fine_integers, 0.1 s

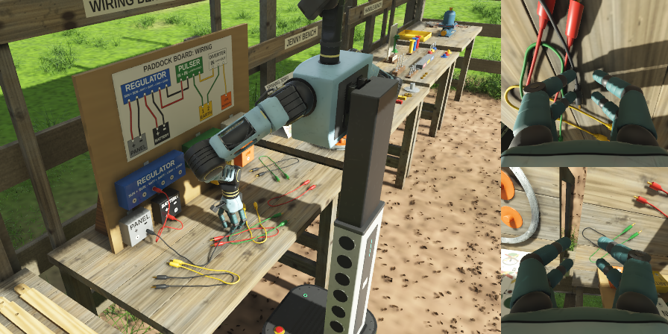R 296 -401 239, 7 2 -100, -17 99 0, 36, tips 19 -26 131, 19 26 131, -19 26 131, -19 -26 131. L 295 218 21, 0 0 -100, 97 -23 0, 22, tips 19 19 131, 19 -19 131, -19 -20 131, -19 19 131. Base. Camera -492 1227 992, 50 -72 -49, -83 -56 -2
29567,-40087,23859,-2654,30577,150,3598,1858,-2612,13092,1857,2606,13088,-1857,2604,13088,-1857,-2595,13099,29531,21780,2057,24646,19456,-17,2191,1866,1882,13083,1857,-1930,13089,-1857,-2037,13095,-1857,1884,13067,0,0,0

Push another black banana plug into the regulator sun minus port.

29649,-40073,23855,-2656,30586,149,3643,1858,-2635,13096,1857,2650,13104,-1857,2648,13105,-1857,-2632,13105,28975,21941,1483,24495,19611,71,2200,1866,1889,13059,1857,-1932,13092,-1857,-1482,13045,-1857,1920,13077,14,0,-2
